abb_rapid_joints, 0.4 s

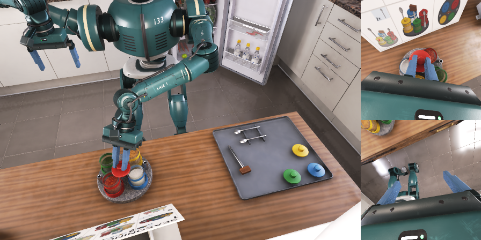R joints -4 120 34 123 -49 95 -135, 298 -291 330, 0 0 -100, 0 -100 0, 110. L joints 94 -1 -98 63 76 -61 45, 610 -100 153, 48 -22 -85, -42 -91 0, 20. Torso joints 360. Base. Camera 1024 58 785, -68 6 -73, 10 99 -2
T_ROB_R: MoveAbsJ [-3.6,120.0,33.9,123.1,-49.1,95.1,-134.8], vmax, fine, tool0;
T_ROB_R: g_MoveTo 110.0;
T_ROB_L: MoveAbsJ [94.2,-1.0,-97.9,62.9,75.5,-60.8,45.3], vmax, fine, tool0;
T_ROB_L: g_MoveTo 19.9;
Set_torso [359.6];
Set_base [0.0,0.0,0.0];

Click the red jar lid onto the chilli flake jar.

T_ROB_R: MoveAbsJ [-3.5,120.0,33.9,123.1,-49.1,95.1,-134.8], vmax, fine, tool0;
T_ROB_L: MoveAbsJ [90.9,-9.1,-96.4,50.6,75.8,-57.4,36.5], vmax, fine, tool0;
T_ROB_L: g_MoveTo 0.0;
Set_base [0.0,0.1,0.0];
